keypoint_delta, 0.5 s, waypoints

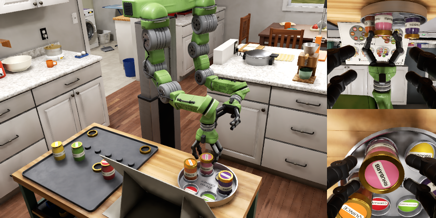R 154 787 1035, 0 100 0, 87 0 -50, 61, tips 18 -38 147, 18 39 147, -18 38 147, -18 -39 146. L 260 725 1215, -50 35 -79, 85 0 -53, 67, tips 18 42 146, 18 -41 146, -18 -42 147, -18 42 146. Base. Camera 883, -2 46 89, 100 5 0

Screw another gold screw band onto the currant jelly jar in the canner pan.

R496478499503501498495501502t500500500i500500500m500500500r500499500 L500500500504500497496500502t500500500i500500500m500500500r500501500 B500500500
